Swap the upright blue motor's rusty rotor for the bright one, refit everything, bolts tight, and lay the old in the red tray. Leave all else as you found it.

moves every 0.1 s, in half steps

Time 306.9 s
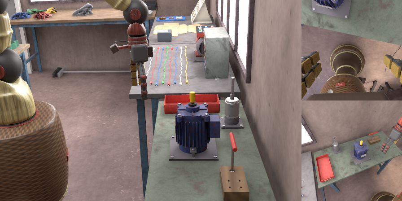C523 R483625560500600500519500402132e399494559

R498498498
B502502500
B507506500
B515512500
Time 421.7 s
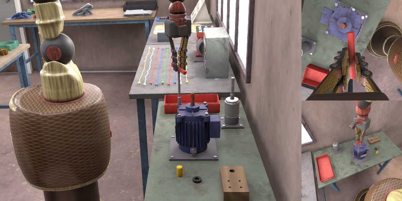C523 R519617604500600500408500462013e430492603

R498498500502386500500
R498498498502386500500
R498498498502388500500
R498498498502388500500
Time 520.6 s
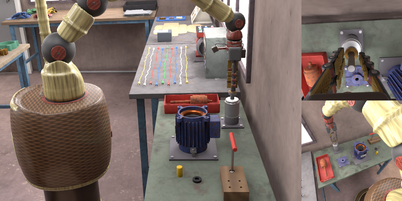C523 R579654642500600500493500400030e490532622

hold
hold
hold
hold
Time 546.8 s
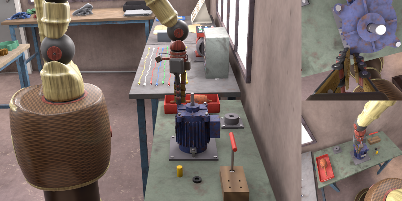C523 R519652605500600499471499404008e452503604

hold
hold
R496498501
R496498499
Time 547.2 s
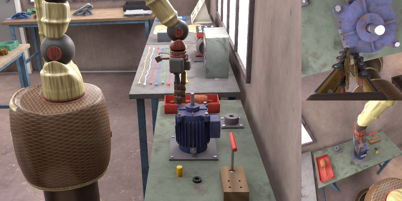C523 R519652605500600499471499404006e451502604

R495498497
R497498496
hold
hold
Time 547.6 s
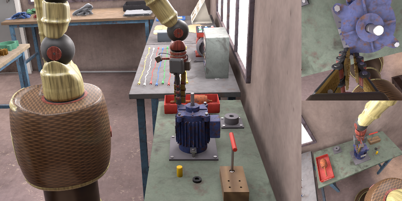C523 R519652604500600500471500404007e452503603

hold
R498498500500500498519
hold
R496496501
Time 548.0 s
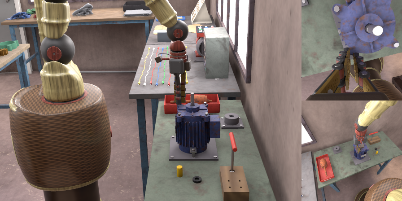C523 R519652604500600500471500404006e451503603

hold
hold
hold
hold
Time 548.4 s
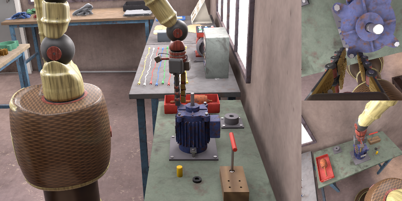C523 R518652604500600500471500404026e451502603

hold
hold
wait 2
R498474500500490500500
R498450500500478500500
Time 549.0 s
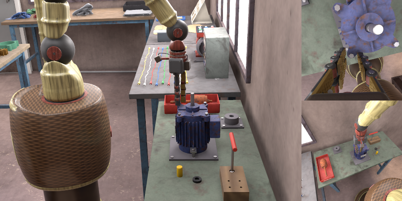C523 R519651604500600500473500404026e450502603

R498432498500470500500
R497428496500466500510
R505430491500464500500
R510442484500462502500
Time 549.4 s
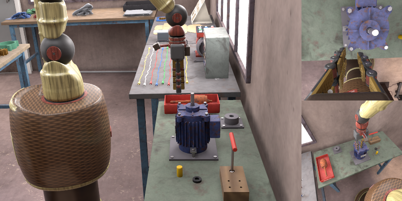C523 R519636604501600500497500400026e441496603

R518462469500464502500
R525478452500464500500
R532490439500464500500
R535494434500464500500
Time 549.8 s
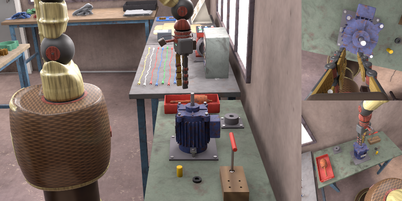C523 R524631595500600500524500403027e442496600

R535498432500464500500
R535498434500462498500
R535502434498462498500
R535506434498464498500
